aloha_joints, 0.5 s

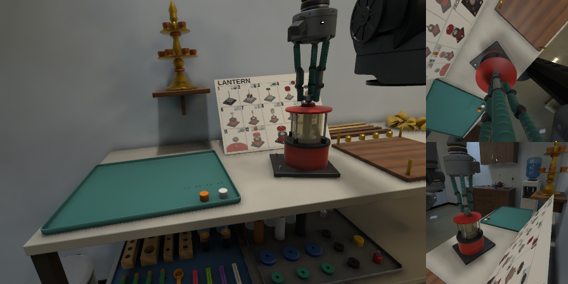R joints 16 44 13 112 -18 65 -18, 368 -309 213, 0 0 -100, -86 -51 0, 30. Torso joints 741. Base. Camera 254 328 286, 55 -78 -30, -83 -55 -7
[0.272, 0.763, 0.220, 1.952, -0.311, 1.136, -0.306, 0.23, 0.741, 0.000, 0.000, 0.000]

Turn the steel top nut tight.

[0.148, 0.931, 0.259, 1.894, -0.307, 1.151, 0.696, 0.17, 0.741, 0.000, 0.000, 0.000]
